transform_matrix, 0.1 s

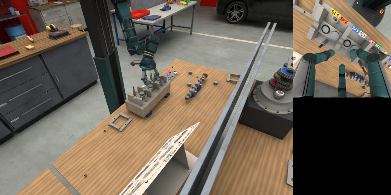R 352 -302 217, 0 0 -100, 27 96 0, 48, tips 0 -32 153, 28 16 152, -28 16 153. Base. Camera 628 -1115 799, -26 72 -65, 95 30 -6
matrix: -0.964 0.265 -0.003 0.352 0.265 0.964 -0.003 -0.302 0.002 -0.004 -1.000 0.217; gripper: 0.048; thumb: 0.000 -0.032 0.153; index: 0.028 0.016 0.152; middle: -0.028 0.016 0.153
base: 0.000 0.000 0.000

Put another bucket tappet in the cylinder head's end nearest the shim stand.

matrix: -0.964 0.265 -0.003 0.352 0.265 0.964 -0.003 -0.301 0.002 -0.004 -1.000 0.217; index: 0.029 0.016 0.153; middle: -0.029 0.017 0.153
base: 0.003 0.000 0.004
